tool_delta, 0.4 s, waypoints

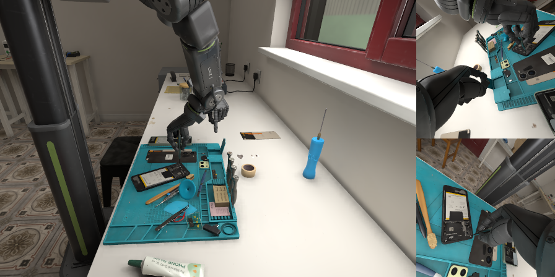R -82 359 642, 6 100 1, -98 6 20, 3, tips 12 31 104, 20 46 105, 5 48 105, -8 34 52, -18 34 47. L 26 338 781, -6 100 -1, -38 -1 92, 0, tips 28 -65 79, 24 -89 104, 5 -33 54, -8 -32 49, -18 -31 46. Base. Camera 1180, 1 45 89, 100 -2 0

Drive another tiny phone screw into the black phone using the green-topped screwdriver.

R502500501502503570497t501504499i500499500m500499500r500500500l500500500 L500500500t500500500i500497498m500500500r500500500l500500500 B500500500
